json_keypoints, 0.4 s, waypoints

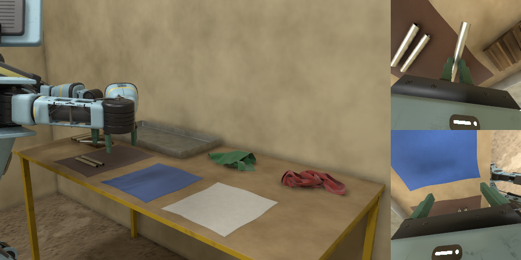R 438 -287 931, 0 0 -100, -100 -1 0, 110. L 539 46 866, 0 0 -100, 84 55 0, 16. Base. Camera -407 -1411 1366, 73 64 -26, 66 -75 1
{"right": {"points": [437.4, -286.8, 1051.2, 503.0, -285.9, 931.5, 373.0, -287.6, 930.8]}, "left": {"points": [540.0, 46.2, 985.9, 554.4, 55.8, 865.9, 524.5, 36.3, 866.0]}, "base": [0.0, 0.0, 0.000]}

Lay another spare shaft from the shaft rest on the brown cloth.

{"right": {"points": [437.3, -286.5, 1050.7, 502.8, -285.5, 931.0, 372.8, -287.3, 930.4]}, "left": {"points": [501.3, -21.9, 981.6, 514.3, -20.7, 861.5, 486.8, -25.1, 861.7]}, "base": [0.1, -0.2, 0.000]}
